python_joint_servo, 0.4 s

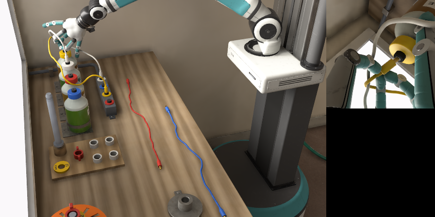R joints 18 48 66 -18 18 -68, 874 -286 210, 68 -32 -66, 42 91 0, 6, tips 0 -12 132, 94 -31 144, 7 11 132, -5 7 130, -89 -29 145. Torso joints 640. Base. Camera 909 1335 998, -24 -77 -59, -95 30 0
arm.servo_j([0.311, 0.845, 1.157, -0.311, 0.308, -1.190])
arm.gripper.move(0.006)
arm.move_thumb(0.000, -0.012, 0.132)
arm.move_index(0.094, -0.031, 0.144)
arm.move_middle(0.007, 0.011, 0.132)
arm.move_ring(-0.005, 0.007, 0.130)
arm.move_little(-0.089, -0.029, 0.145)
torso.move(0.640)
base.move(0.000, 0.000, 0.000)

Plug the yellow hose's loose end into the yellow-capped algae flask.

arm.servo_j([0.306, 0.812, 1.218, -0.344, 0.290, -1.150])
arm.gripper.move(0.000)
arm.move_thumb(0.000, -0.002, 0.124)
arm.move_index(0.099, -0.032, 0.141)
arm.move_middle(0.002, 0.003, 0.126)
arm.move_ring(-0.001, 0.001, 0.125)
